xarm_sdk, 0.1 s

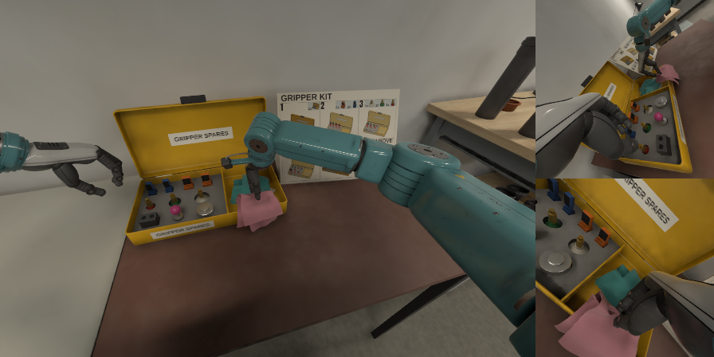R 588 -91 68, -27 0 -96, 96 0 -27, 0, tips 12 33 124, 21 47 125, 4 49 127. L 581 241 183, 10 -14 -98, -57 80 -17, 20, tips 15 -29 124, 21 -65 126, 4 -64 125. Base. Head -14 41. Camera 172 -21 494, 73 -19 -66, -25 -97 0
right.set_servo_cartesian([588.1, -90.7, 68.3, -164.2, -0.2, 90.2])
right.set_gripper_position(4)
right.move_thumb(12.1, 32.9, 124.5)
right.move_index(21.1, 47.3, 124.7)
right.move_middle(4.4, 49.4, 126.8)
left.set_servo_cartesian([581.4, 240.7, 182.7, -170.0, 0.0, -144.6])
left.set_gripper_position(181)
left.move_thumb(15.0, -29.1, 124.2)
left.move_index(21.0, -64.7, 125.6)
left.move_middle(4.3, -64.4, 125.1)
base.move(0.0, 0.0, 0.0)
head.move(-14.4, 41.3)

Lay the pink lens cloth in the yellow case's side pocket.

right.set_servo_cartesian([602.6, -90.3, 61.3, -164.1, -0.2, 90.2])
right.set_gripper_position(0)
right.move_thumb(20.1, 71.3, 106.4)
right.move_index(18.1, 25.0, 112.3)
right.move_middle(5.7, 35.3, 118.5)
left.set_gripper_position(182)
left.move_thumb(15.1, -28.4, 124.6)
left.move_index(21.0, -64.7, 125.7)
left.move_middle(4.3, -64.8, 125.7)
base.move(0.0, -0.1, 0.0)
head.move(-14.5, 41.3)
